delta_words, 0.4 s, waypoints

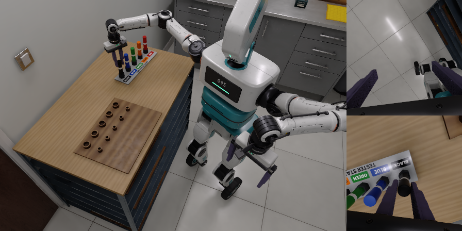R -323 1008 1231, 1 100 0, -81 1 -59, 29. L 271 821 410, 0 100 0, -67 0 74, 128. Base. Camera 1129, 1 78 63, 100 -1 0

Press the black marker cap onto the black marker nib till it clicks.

R up 7 tipaway 0 open 9 L right 0 B500500500
